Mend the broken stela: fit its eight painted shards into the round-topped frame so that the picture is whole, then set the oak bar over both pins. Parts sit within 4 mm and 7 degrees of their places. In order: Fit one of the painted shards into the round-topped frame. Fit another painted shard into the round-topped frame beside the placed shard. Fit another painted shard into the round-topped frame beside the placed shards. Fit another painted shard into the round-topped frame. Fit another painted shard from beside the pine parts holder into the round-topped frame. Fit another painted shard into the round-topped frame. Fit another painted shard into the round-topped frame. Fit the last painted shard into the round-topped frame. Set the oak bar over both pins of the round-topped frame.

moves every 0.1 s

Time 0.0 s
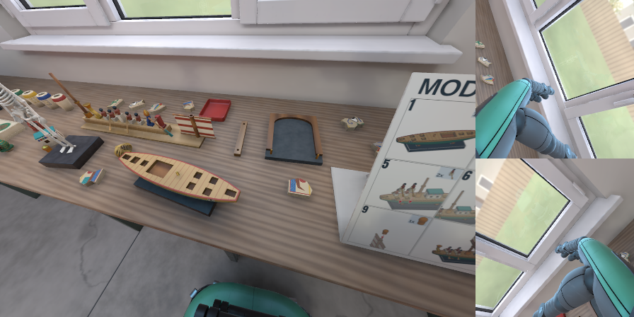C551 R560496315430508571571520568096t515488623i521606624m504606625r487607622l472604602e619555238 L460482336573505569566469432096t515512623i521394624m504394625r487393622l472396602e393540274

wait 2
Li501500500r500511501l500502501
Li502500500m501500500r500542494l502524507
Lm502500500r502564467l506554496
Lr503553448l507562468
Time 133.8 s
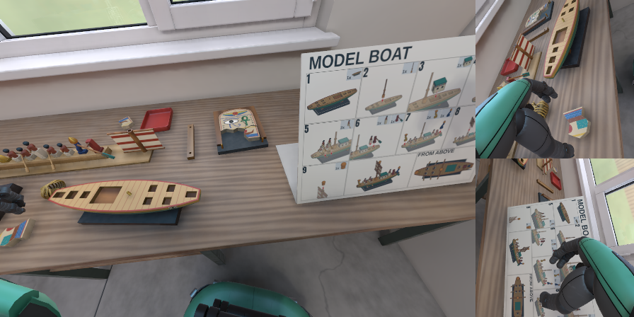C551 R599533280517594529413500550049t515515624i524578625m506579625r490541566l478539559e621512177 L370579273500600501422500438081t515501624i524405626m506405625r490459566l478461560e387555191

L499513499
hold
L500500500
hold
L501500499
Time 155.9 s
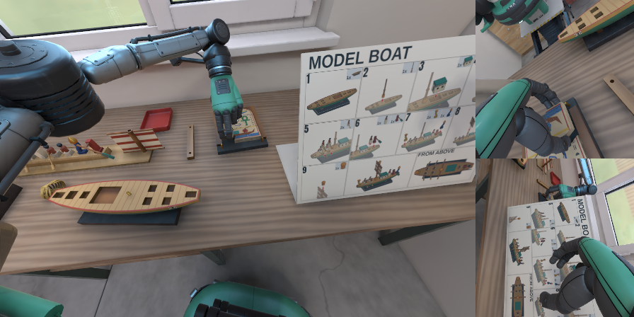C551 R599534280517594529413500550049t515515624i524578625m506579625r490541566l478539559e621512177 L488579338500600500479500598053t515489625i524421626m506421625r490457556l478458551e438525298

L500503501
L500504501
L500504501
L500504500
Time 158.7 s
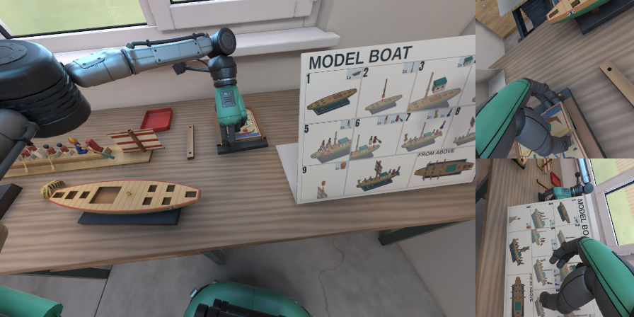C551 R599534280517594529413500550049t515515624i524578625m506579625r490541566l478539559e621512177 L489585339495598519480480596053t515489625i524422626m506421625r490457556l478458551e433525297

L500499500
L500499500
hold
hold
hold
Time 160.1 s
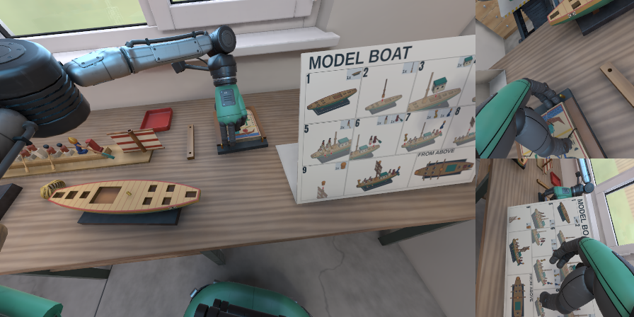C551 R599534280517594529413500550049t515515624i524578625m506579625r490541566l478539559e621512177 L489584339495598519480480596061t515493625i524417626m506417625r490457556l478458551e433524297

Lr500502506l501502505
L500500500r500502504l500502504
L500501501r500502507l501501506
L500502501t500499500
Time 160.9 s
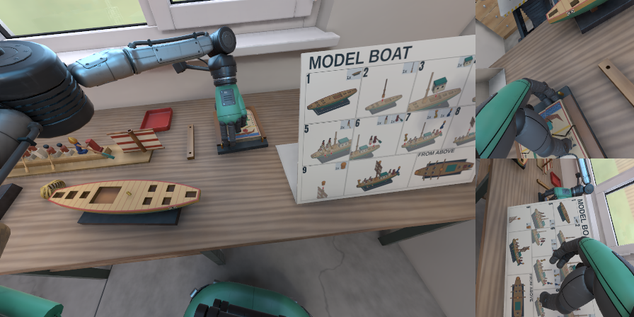C551 R599533280517594529413500550049t515515624i524578625m506579625r490541566l478539559e621512177 L489585341495598519480480596064t515493625i524414626m506414625r490460566l479461559e434525297

hold
L499500501
hold
hold
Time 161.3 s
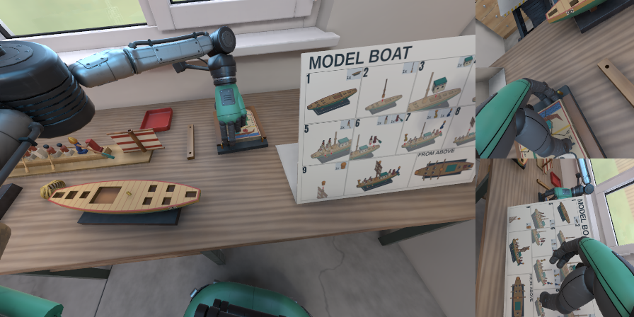C551 R599533280517594529413500550049t515515624i524578625m506579625r490541566l478539559e621512177 L489585341495598519480480596064t515493625i524414626m506414625r490460566l479461559e434525298

L500494499t500498500i499502500m500503500
L500487499t500492500i499507500m500508500
L500479500t500489500i500511500m500512500
L499474499500498499500t500490500i500511500m500507500
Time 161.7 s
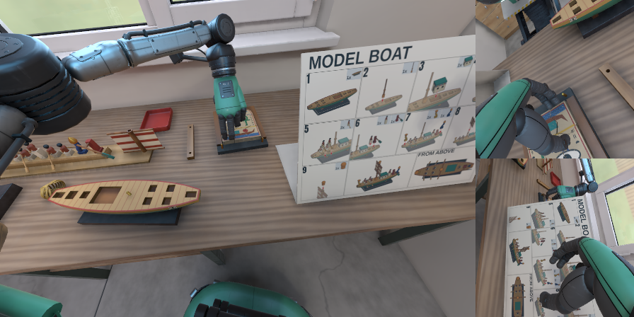C551 R599533280517594529413500550049t515515624i524578625m506579625r490541566l478539559e621512177 L489578341495598519480480596048t515485625i524422626m506423625r490460566l479461559e434523297

L494474494501489496500t500496499i500501499e479488493
L488478489502479493500t500501500i500502500m500502500e460490487
L482488485503474491500t500501500i500502500m500501500e448498482
L478497484503473490500t500496500i500505500m500503500e445503477
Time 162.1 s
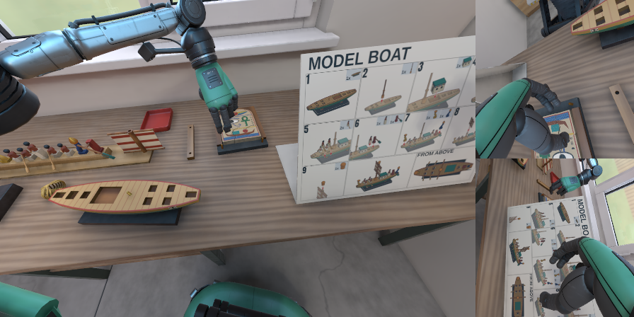C551 R599534280517594529413500550049t515515624i524578625m506579625r490541566l478539559e621512177 L485571337498598522454480587044t515483624i524424626m506425625r490460566l479461559e420520293

L476501486501472489500t500498500i500502500m500501500e446507472
L475501488500472490500t500497500i500502500m500502500e451509469
L475504490497472492500i500499500m500501500e461508471
L475503495494473494500m500500499
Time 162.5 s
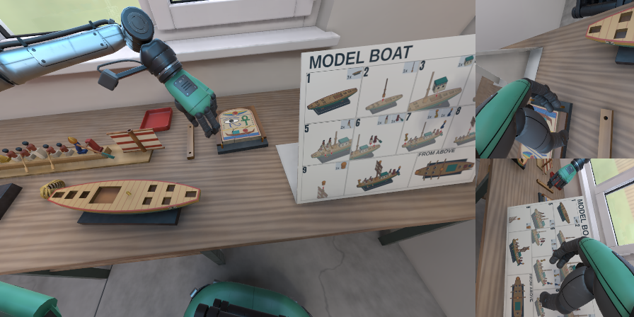C551 R599533280517594530413500550049t515515624i524578625m506579625r490541566l478539559e621513177 L473572332502598521417490555038t515480624i524427626m506427625r490460566l479461559e399523280

L475502502492473495500m500499500
L476503509491473497500
L479503516491472498500
L482504519492472498500
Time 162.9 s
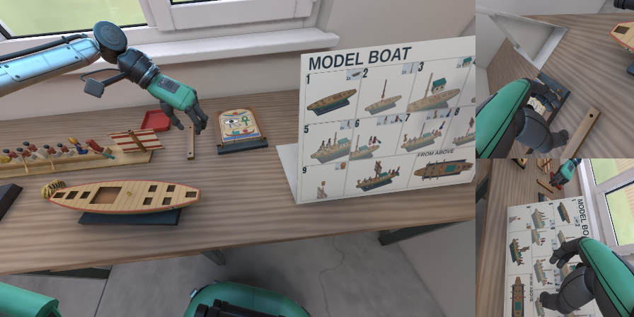C551 R599534280517594529413500550049t515515624i524578625m506579625r490541566l478539559e621512177 L464573335501600510403498523039t515480624i524426625m506426625r490460566l479461559e392526273

L484508519493472499500
L487513517494474499500e496499495
L492518512496481500500e497500496
L496519506498489500500
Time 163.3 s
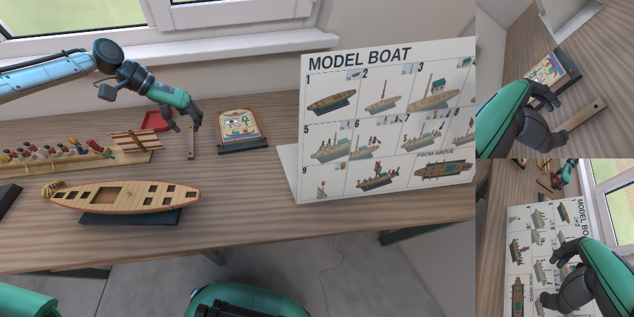C551 R599534280517594529413500550049t515515624i524578625m506579625r490541566l478539559e621512177 L459580342500600500401500485039t515480624i524426625m506426625r490460566l479461559e390526271

L499514501
hold
hold
hold
hold
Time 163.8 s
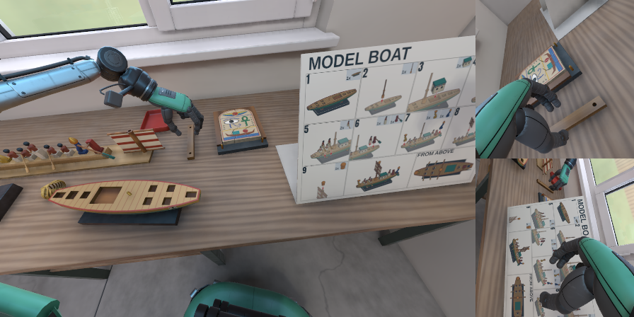C551 R599534280517594530413500550049t515515624i524578625m506579625r490541566l478539559e621512177 L458582342500600500401500483039t515480624i524426625m506426625r490460566l479461559e390527271

L499502499500499500500
L499504499
L500505498500499500500
L500505498500499501500
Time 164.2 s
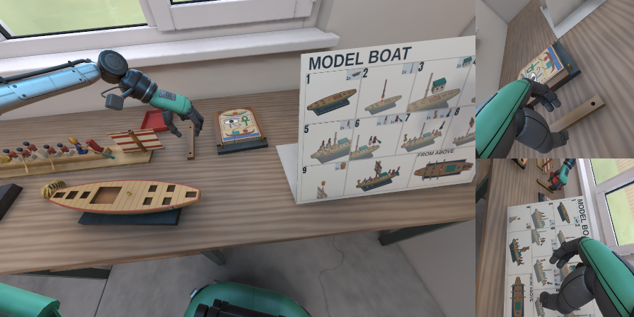C551 R599534280517594529413500550049t515515624i524578625m506579625r490541566l478539559e621512177 L458584341500600500402500482039t515480624i524426625m506426625r490460566l479461559e389528270

L500505499
L500505500
L500505500
L500505500
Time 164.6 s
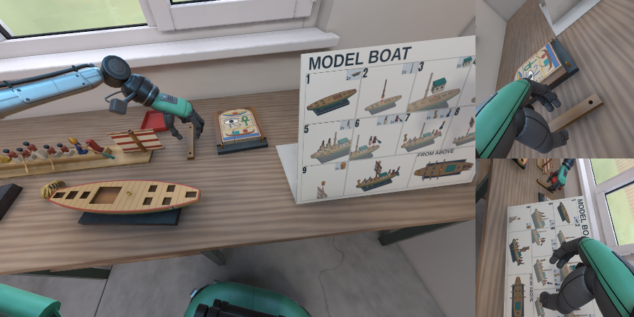C551 R599534280517594529413500550049t515515624i524578625m506579625r490541566l478539559e621512177 L458586341499600500402499481039t515480624i524426625m506426625r490460566l479461559e389528270

L500505499
L500505499
L500505500
L500505500
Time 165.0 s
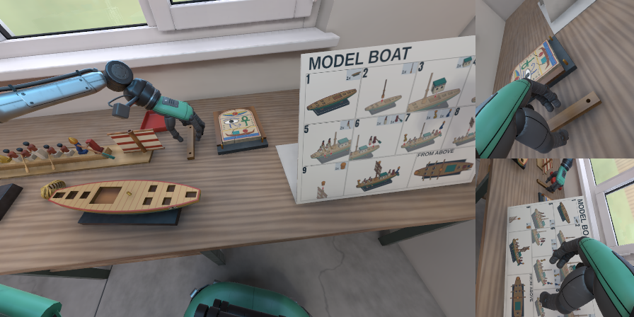C551 R599534280517594529413500550049t515515624i524578625m506579625r490541566l478539559e621512177 L458588341499600500402499481039t515480624i524426625m506426625r490460566l479461559e389529270

L500504500
L500503500
L500503500
L500503500
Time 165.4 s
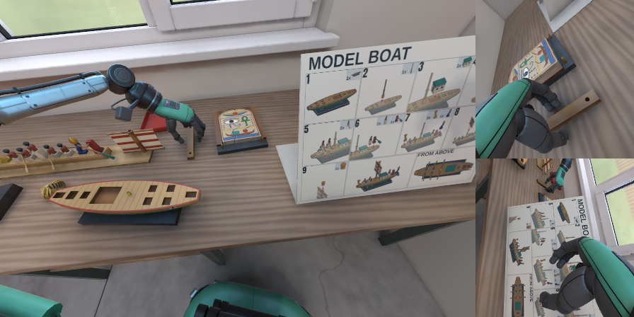C551 R599534280517594529413500550049t515515624i524578625m506579625r490541566l478539559e621512177 L458590341499600500402499481039t515480624i524426625m506426625r490460566l479461559e390530270

L500503500
L500503500
L500500500
hold
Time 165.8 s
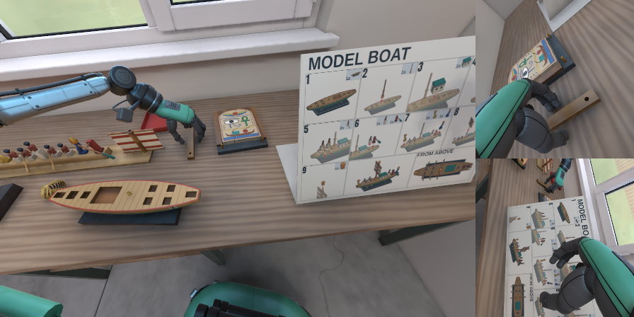C551 R599534280517594529413500550049t515515624i524578625m506579625r490541566l478539559e621512177 L458591341499600500402499481039t515480624i524426625m506426625r490460566l479461559e390530271

hold
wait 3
L500498499t500496500i500504500m500504500
L500497499t500495500i500505500m500505500
Lt500495500i500505500m500505500
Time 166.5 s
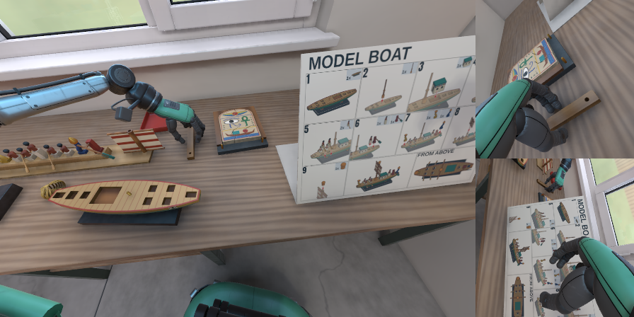C551 R599534280517594529413500550049t515515624i524578625m506579625r490541566l478539559e621512177 L458590341499600500402499481033t515477624i524429625m506429625r490460566l479461559e389530270

L500499500t500496500i500505500m500505500
Lt500496500i500505500m500505500
Lt500496500i500505500m500505500
Lt500496500i500505500m500505500
